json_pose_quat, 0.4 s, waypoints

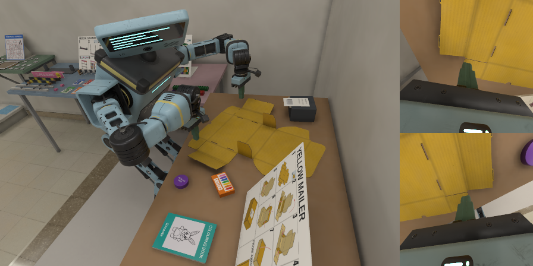R 398 -134 82, 1 0 -100, -21 -98 -1, 0. L 482 242 82, 1 0 -100, -23 -97 0, 0. Base. Camera 814 -809 720, -40 68 -62, 90 42 -12
{"right": {"position": [0.398, -0.134, 0.082], "rotation": [0.002, -0.994, 0.108, -0.007], "gripper": 0.000}, "left": {"position": [0.482, 0.242, 0.082], "rotation": [0.001, 0.993, -0.114, 0.003], "gripper": 0.000}, "base": [0.000, 0.000, 0.000]}

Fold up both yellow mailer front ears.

{"right": {"position": [0.361, -0.147, 0.035], "rotation": [0.001, -0.994, 0.108, -0.002]}, "left": {"position": [0.456, 0.268, 0.036], "rotation": [0.001, 0.994, -0.114, -0.001]}}
